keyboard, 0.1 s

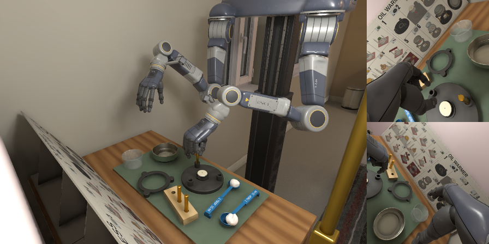R -120 289 820, -2 100 -5, -36 -6 -93, 96, tips 15 -12 123, 21 106 124, 4 106 125, -13 107 122, -28 104 102. L 31 418 654, -2 100 0, 92 1 39, 16, tips 15 -26 124, 15 -69 126, 6 -44 73, -10 -41 66, -21 -40 59. Base. Camera 1364, -1 41 91, 100 2 0

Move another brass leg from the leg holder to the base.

L> a4 r1 s23 q1 x1
